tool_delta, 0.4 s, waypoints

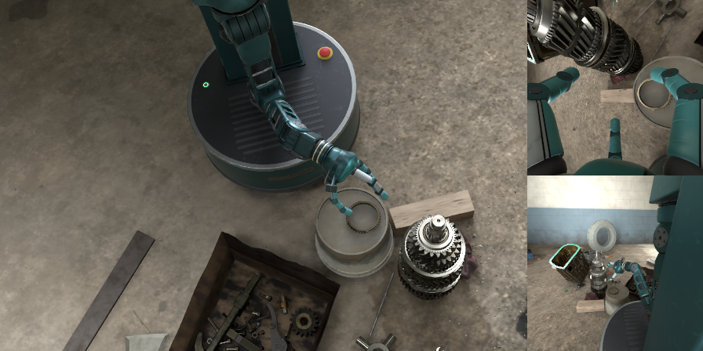R -8 1547 633, 55 71 -44, -62 70 36, 112, tips 0 -65 153, 56 32 153, -56 32 153. Camera 1909, -16 90 41, 98 18 0

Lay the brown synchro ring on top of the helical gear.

R494600596501491502501i501501500m500500500
